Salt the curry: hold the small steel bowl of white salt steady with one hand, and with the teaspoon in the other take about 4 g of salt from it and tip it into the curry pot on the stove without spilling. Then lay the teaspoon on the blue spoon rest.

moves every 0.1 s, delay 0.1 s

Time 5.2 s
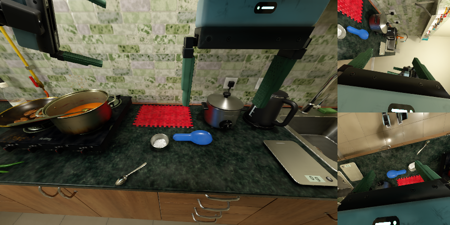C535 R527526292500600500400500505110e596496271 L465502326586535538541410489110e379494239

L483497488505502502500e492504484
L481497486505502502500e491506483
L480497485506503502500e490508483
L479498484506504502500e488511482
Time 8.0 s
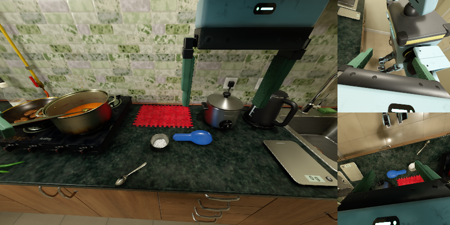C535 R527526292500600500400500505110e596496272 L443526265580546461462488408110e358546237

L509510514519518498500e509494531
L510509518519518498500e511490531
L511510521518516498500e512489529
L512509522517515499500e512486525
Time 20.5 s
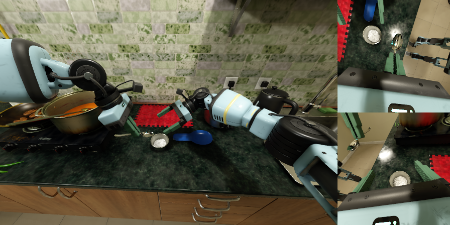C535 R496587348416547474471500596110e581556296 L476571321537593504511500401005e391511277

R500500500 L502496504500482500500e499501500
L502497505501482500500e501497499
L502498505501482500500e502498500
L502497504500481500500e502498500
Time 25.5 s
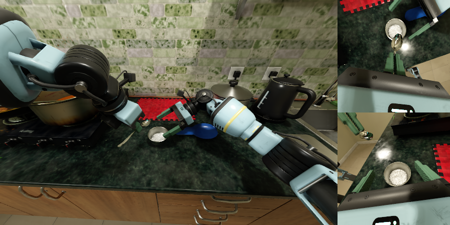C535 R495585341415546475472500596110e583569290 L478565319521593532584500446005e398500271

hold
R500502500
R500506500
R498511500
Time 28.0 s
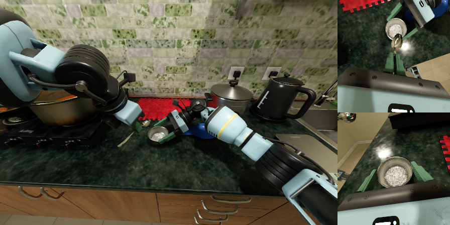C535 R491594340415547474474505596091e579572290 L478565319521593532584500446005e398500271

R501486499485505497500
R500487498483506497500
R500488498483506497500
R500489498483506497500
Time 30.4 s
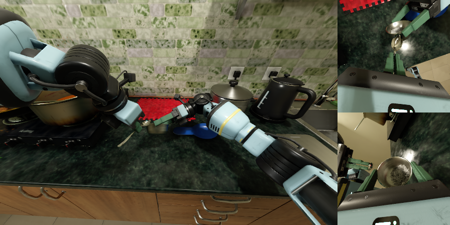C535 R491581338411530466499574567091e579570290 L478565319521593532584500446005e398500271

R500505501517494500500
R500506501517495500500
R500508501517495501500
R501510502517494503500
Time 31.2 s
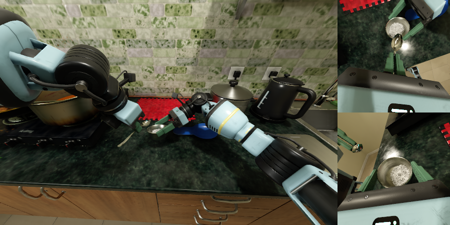C535 R491588339415544470483530594091e579570290 L478565319521593532584500446005e398500271

R500511502516495503500
R500511502513496503500
R500511501510497502500
R500509501507498502500
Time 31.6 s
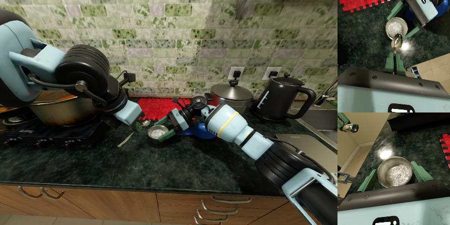C535 R491593339416547474474507596091e579573289 L478565319521593532584500446005e398500271

R500506500504498501500
R500504500
hold
hold
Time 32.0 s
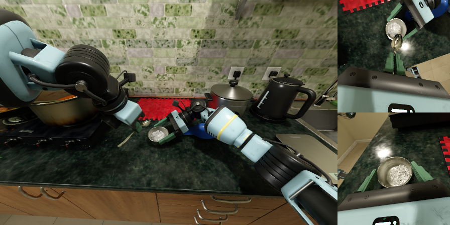C535 R491596340416547475471500596091e579574289 L478565319521593532584500446005e398500271

hold
L501501501
L501503502498501500500
L503506504496502500500e502511510
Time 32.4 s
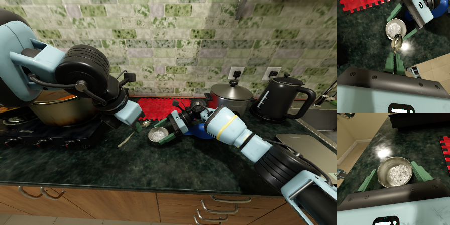C535 R491596340416547474471500596091e579575289 L478566319521593532584500446005e398500271

L505509506493502500500e503519516
Re503498501 L506513508491503500500e505524521
L508517510488505500500e509526523
L509519512486505500500
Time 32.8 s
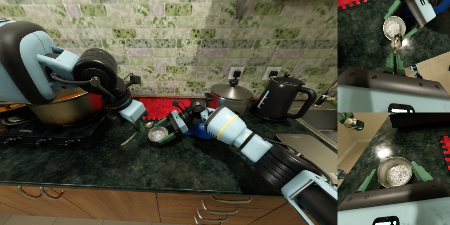C535 R491596339416547475471500596091e579574289 L480569322521595522582495444005e399506277

L509520513486505500500
L509520513486505500500
L509519512486505500500
L508517511487505500500
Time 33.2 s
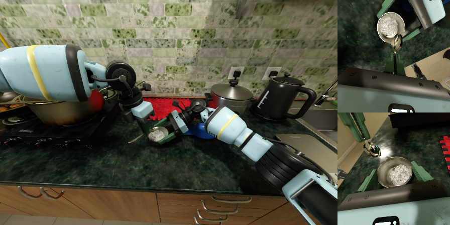C535 R491596340416547475471500596091e579574289 L484578327522598499578482440005e407516287

L507514509489504500500
L506511507492503500500
L504507505495502500500
L502504503497502500500
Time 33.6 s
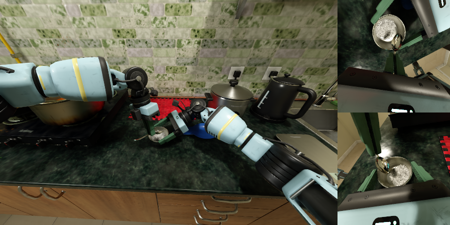C535 R491596340416547474471500596091e579574289 L487584331521596482574472439005e416524293

L501502501
hold
hold
L500501501497500501500
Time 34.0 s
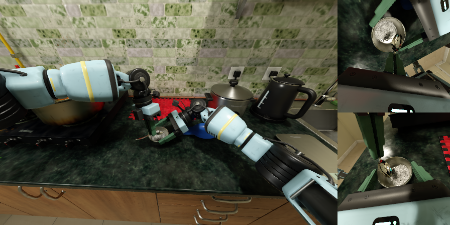C535 R491596340416547474471500596091e579574289 L487585332520596479573471438005e418525294

L500502502493500501500
L501505503489500502500
L501507505486499502500
L501508505483500502500
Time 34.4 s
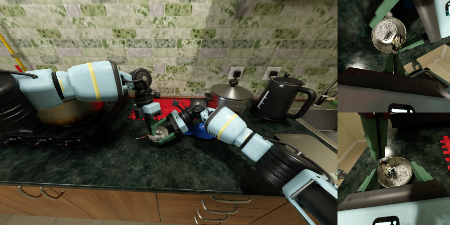C535 R491596340416547475471500596091e579574289 L487586333519593470574466441005e422528296

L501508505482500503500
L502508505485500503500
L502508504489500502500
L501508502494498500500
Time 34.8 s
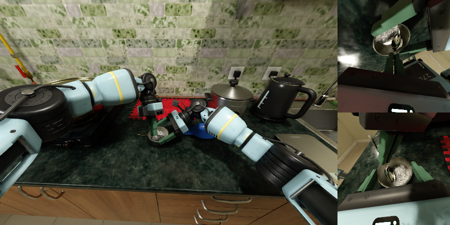C535 R491596340416547474471500596091e579574289 L488590335516584448575456451005e436537299

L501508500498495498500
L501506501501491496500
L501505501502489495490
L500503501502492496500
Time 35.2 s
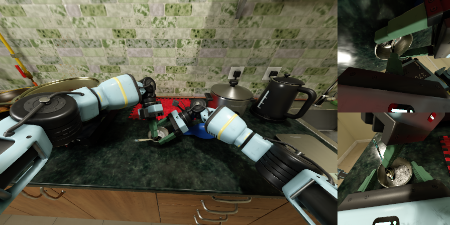C535 R491596340416547475471500596091e579574289 L489593336524581446578451460000e434541300

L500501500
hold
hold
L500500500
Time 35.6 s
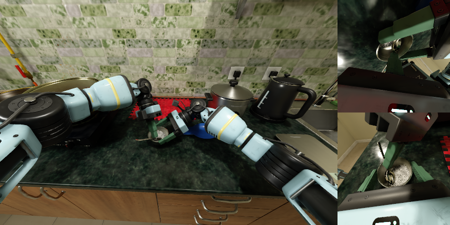C535 R491596340416547475471500596091e579574289 L489594336529581449578449464000e431541300

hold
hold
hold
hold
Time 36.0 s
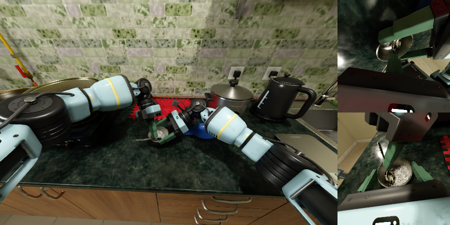C535 R491596340416547474471500596091e579574289 L489594336529581449578449464000e432541300

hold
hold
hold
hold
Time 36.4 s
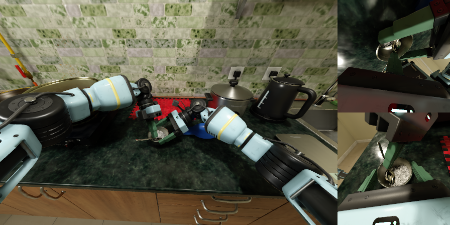C535 R491596340416547474471500596091e579574289 L489594336529581449578449463000e432541300

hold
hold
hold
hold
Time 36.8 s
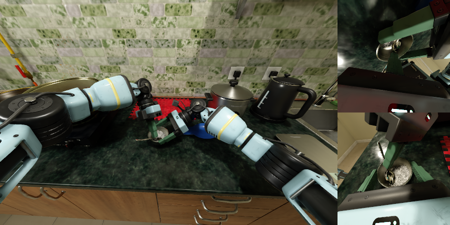C535 R491596340416547474471500596091e579574289 L489594336529581449578449463000e432541300

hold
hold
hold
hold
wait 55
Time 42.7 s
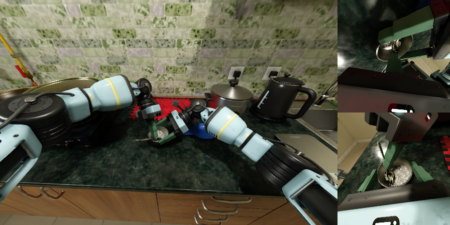C535 R491596340416547474471500596091e579574289 L489594336529581449578449463000e432541300

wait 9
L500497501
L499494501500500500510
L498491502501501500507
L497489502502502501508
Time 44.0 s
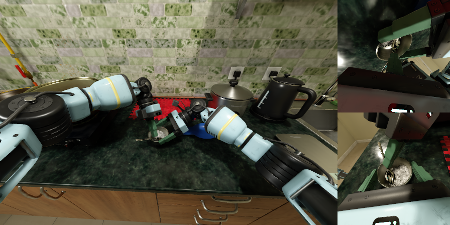C535 R491596340416547474471500596091e579574289 L489592336529581448578449463000e432540300

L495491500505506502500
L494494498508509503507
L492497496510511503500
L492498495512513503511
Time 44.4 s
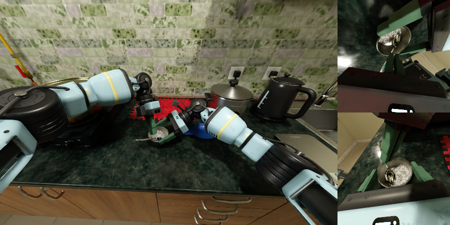C535 R491596340416547474471500596091e579574289 L487589336522585452576454454004e431536299

L492499495512514504500
L492499495512514504504
L492499495512513504500
L492498495512513504503
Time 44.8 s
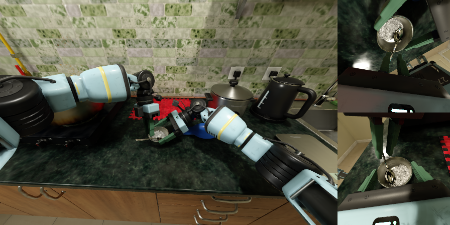C535 R491596340416547474471500596091e579574289 L483588334507594467565471430019e424529297

L493498496512513504500
L494498496511512504500
L495499497508509503500
L496499498505507502500e496491496
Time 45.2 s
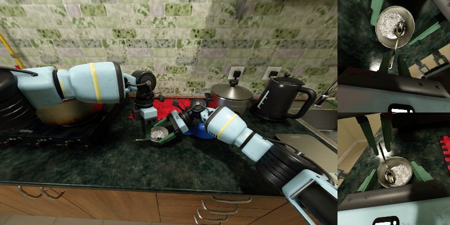C535 R491596340416547474471500596091e579574289 L480588332498598482554486417022e421525295

L498500499503504501500
L500499500501501500503
L500500500
hold
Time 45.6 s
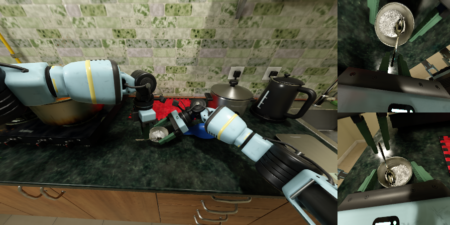C535 R491596340416547474471500596091e579574289 L479587331495599487548491413024e420522294

hold
hold
hold
hold
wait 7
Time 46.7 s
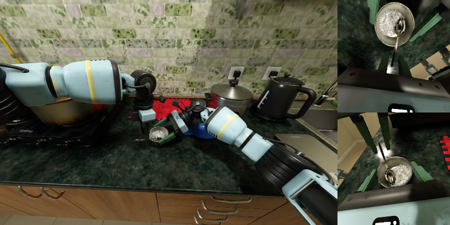C535 R491596340416547474471500596091e579574289 L479587332495599487549491413025e420522294

hold
hold
hold
hold
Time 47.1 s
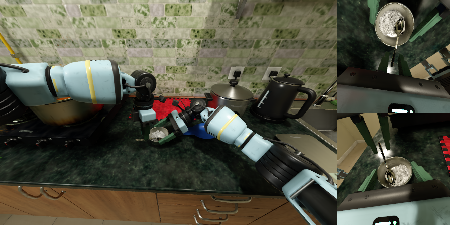C535 R491596340416547474471500596091e579574289 L479587332495599487549491413025e420522294

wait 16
L500502499
L500504499499499500497
L500506499
L500508498498498499500
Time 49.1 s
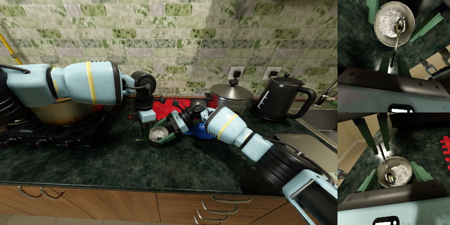C535 R491596340416547475471500596091e579574289 L479588331495599486549490414022e420523294

L500510497498498499500
L499510498498498499500
L499508498
L500505499499499499497
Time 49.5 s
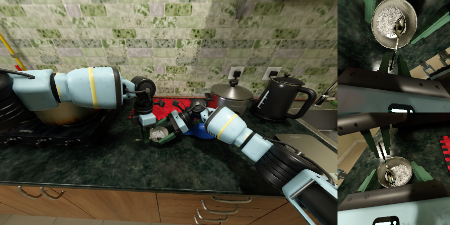C535 R491596340416547474471500596091e579574289 L479593330497599483551487415022e419526295

L500502500499499500497
L500500500500500500500
hold
L500500500500500500491
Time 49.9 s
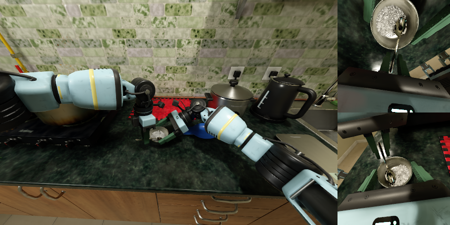C535 R491596340416547474471500596091e579574289 L479593330497598483552486415019e419526295

hold
L500500500500500500496
hold
L500500500500500500497
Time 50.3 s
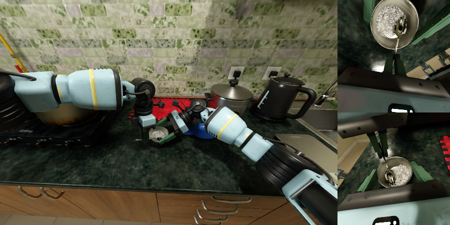C535 R491596340416547474471500596091e579574289 L479593330497598482552486416007e419526295

hold
hold
hold
hold
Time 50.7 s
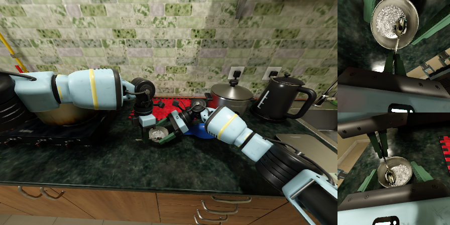C535 R491596340416547474471500596091e579574289 L479593330497598482552486416007e419526295

hold
hold
hold
hold
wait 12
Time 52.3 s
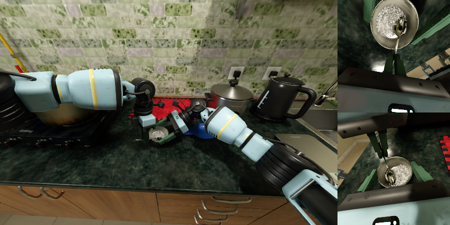C535 R491596340416547474471500596091e579574289 L479593330497598482552486416007e419526295

hold
hold
hold
hold
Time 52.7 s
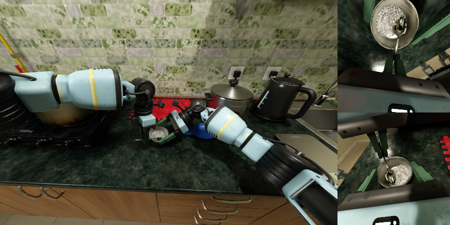C535 R491596340416547475471500596091e579574289 L479593330497598482552486416007e419526295

hold
hold
hold
hold
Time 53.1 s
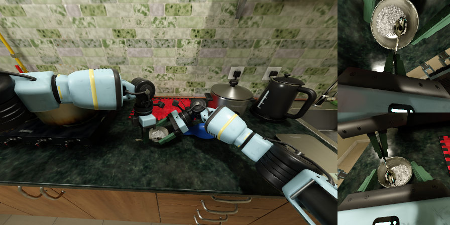C535 R491596340416547475471500596091e579574289 L479593330497598482552486416007e419526295

hold
hold
hold
hold
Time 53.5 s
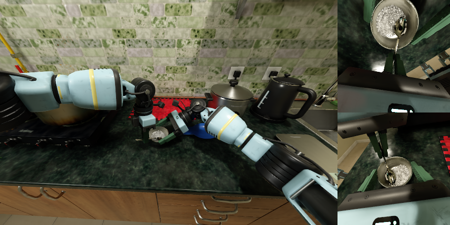C535 R491596340416547475471500596091e579574289 L479593330497598482552486416007e419526295

hold
hold
hold
hold
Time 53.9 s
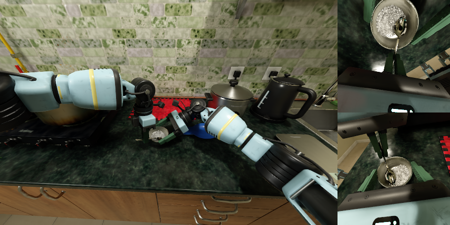C535 R491596340416547475471500596091e579574289 L479593330497598482552486416007e419526295

hold
hold
hold
hold
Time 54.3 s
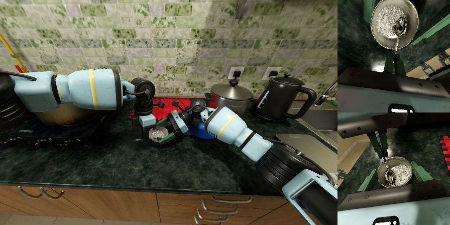C535 R491596340416547475471500596091e579574289 L479593330497598482552486416007e419526295

hold
hold
hold
hold
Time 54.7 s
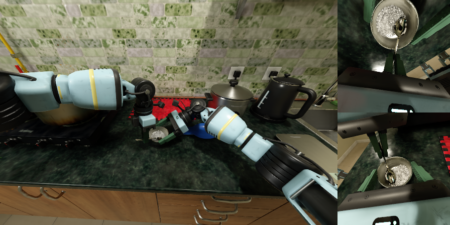C535 R491596340416547475471500596091e579574289 L479593330497598482552486416007e419526295

hold
hold
hold
hold
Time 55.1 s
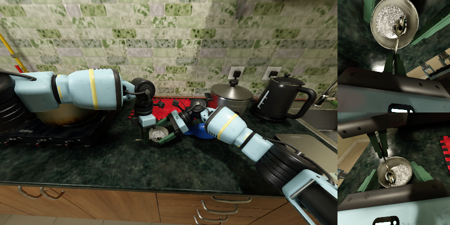C535 R491596340416547475471500596091e579574289 L479593330497598482552486416007e419526295

hold
hold
hold
hold
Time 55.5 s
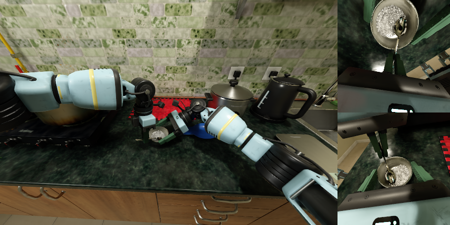C535 R491596340416547475471500596091e579574289 L479593330497598482552486416007e419526295

hold
hold
hold
Le503491498
Le507484497
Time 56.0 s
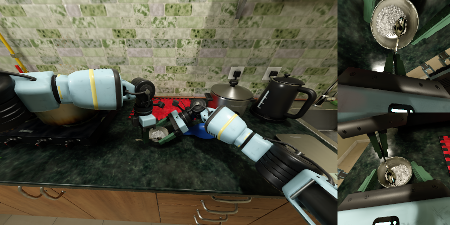C535 R491596340416547474471500596091e579574289 L479593330497598482552486416007e420525295

L500500499e509480496
Le510479495
Le513479495
Le514481495
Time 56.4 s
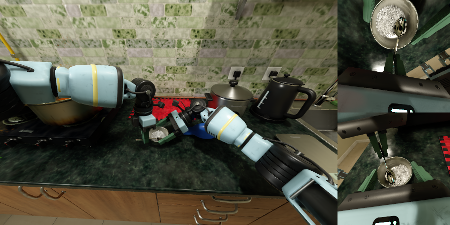C535 R491596340416547475471500596091e579574289 L479594330497598483552486416007e424516293

Le511485495
hold
hold
hold
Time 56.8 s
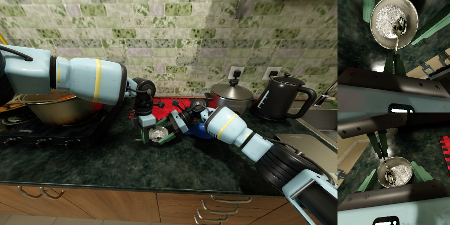C535 R491596340416547475471500596091e579574289 L479593330497598483552487415007e427512291

hold
hold
hold
hold
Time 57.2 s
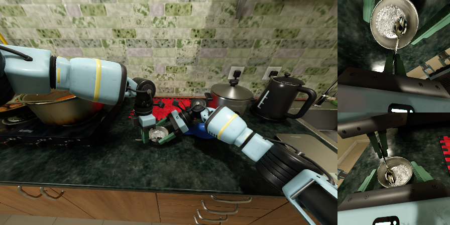C535 R491596340416547474471500596091e579573289 L479593330497598483552487415007e427512291

L501500500498498500500
L501499499495496499500e500509505
L502497499491493499500e498516507
L502496500488491499500
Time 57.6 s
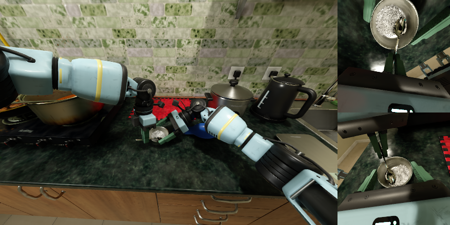C535 R491596340416547475471500596091e579574289 L479593330498598479554484417007e427514292

L503496500487489498500
L503495499486489498500
L503495499486489499500
L504495499486488499500
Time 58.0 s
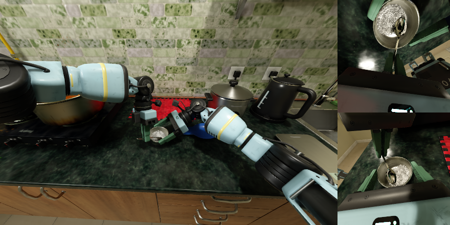C535 R491596340416547475471500596091e579574289 L480591330505592461565467431007e428521295

L504496499488488498500
L504498499491487497500
L504501499495486496500
L504502499499486495500
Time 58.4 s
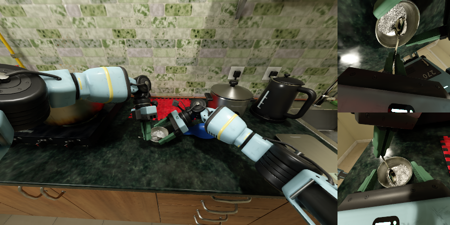C535 R491596340416547474471500596091e579574289 L482590329517584448574455451007e429527297

L504503498501486495500
L504503498502485496500
L504502499502484498500
L504501500501484499500
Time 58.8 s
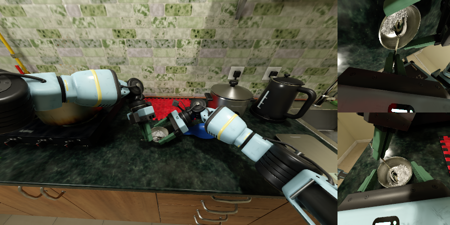C535 R491596340416547475471500596091e579574289 L484591329533582453580449468007e420527295

L503501500501484500500e486491493
L503502499502485501500
L501502498502486503500
L500502498503487505500e489493494
